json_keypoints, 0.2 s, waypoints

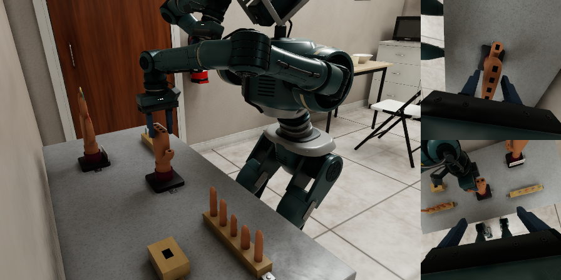R 294 -87 368, 43 0 -90, -1 -100 0, 110. L 461 -24 181, 0 1 -100, 100 2 0, 47. Base. Camera 740 773 510, -45 -80 -40, -87 50 -3
{"right": {"points": [243.2, -86.2, 476.9, 295.3, -21.7, 368.5, 293.3, -151.7, 368.3]}, "left": {"points": [461.5, -25.3, 301.4, 494.6, -23.7, 181.3, 427.9, -25.0, 181.4]}, "base": [0.0, 0.0, 0.000]}

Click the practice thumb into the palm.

{"right": {"points": [243.2, -85.9, 476.7, 295.3, -21.5, 368.2, 293.4, -151.5, 368.0]}, "left": {"points": [459.2, 7.6, 323.8, 488.7, 9.1, 203.7, 429.2, 7.8, 203.8]}, "base": [-0.2, -0.2, 0.000]}
